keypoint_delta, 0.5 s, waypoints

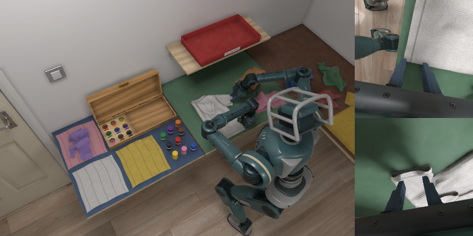R 386 1530 1144, -38 92 3, -7 0 -100, 35. L 440 1535 944, 0 100 -1, -51 0 86, 31. Base. Camera 1570, 2 84 54, 100 -2 0

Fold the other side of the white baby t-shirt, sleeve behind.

R500519501 L499519501500501501500501501 B500500500
